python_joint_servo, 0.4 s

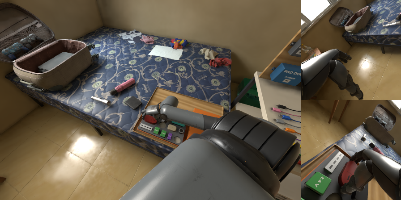R joints -18 50 -17 116 44 -43 -8, 428 -301 42, 0 0 -100, 86 51 0, 84, tips 17 -3 124, 28 97 125, 6 99 124, -14 43 57. L joints -19 51 33 136 59 -85 14, 419 439 334, 0 0 -100, -100 0 0, 96, tips 17 13 122, 29 -106 123, 6 -107 125, -18 -107 121. Torso joints 473. Base. Head -38 50. Camera 111 -47 723, 51 -40 -76, -62 -79 0
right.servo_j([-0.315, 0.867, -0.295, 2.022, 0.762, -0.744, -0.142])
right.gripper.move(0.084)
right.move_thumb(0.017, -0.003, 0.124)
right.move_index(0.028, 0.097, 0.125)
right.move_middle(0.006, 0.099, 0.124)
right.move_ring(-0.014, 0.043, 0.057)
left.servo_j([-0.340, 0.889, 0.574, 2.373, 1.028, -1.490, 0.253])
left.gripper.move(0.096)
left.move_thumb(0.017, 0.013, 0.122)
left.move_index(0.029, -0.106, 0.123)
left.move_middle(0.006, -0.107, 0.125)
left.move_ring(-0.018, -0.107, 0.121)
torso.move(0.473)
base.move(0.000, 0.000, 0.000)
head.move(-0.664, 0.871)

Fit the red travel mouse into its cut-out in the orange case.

right.servo_j([-0.318, 0.870, -0.292, 2.027, 0.765, -0.745, -0.141])
right.gripper.move(0.091)
right.move_thumb(0.016, -0.007, 0.123)
right.move_index(0.028, 0.100, 0.124)
right.move_middle(0.006, 0.103, 0.124)
right.move_ring(-0.013, 0.043, 0.056)
head.move(-0.663, 0.871)
